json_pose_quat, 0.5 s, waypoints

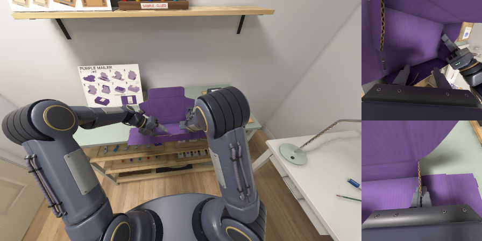R 556 -116 863, 60 0 -80, 0 -100 0, 2. L 483 47 904, -8 -69 -72, 1 -72 70, 60. Base. Camera 52 -9 1471, 67 -8 -74, -12 -99 0
{"right": {"position": [0.556, -0.116, 0.863], "rotation": [0.001, -0.948, -0.001, -0.318], "gripper": 0.002}, "left": {"position": [0.483, 0.047, 0.904], "rotation": [0.375, 0.926, -0.011, -0.038], "gripper": 0.060}, "base": [0.000, 0.000, 0.000]}

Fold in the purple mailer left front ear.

{"right": {"position": [0.556, -0.116, 0.861], "rotation": [0.000, -0.948, 0.000, -0.318], "gripper": 0.000}, "left": {"position": [0.512, 0.088, 0.915], "rotation": [0.359, 0.933, 0.016, 0.028]}}
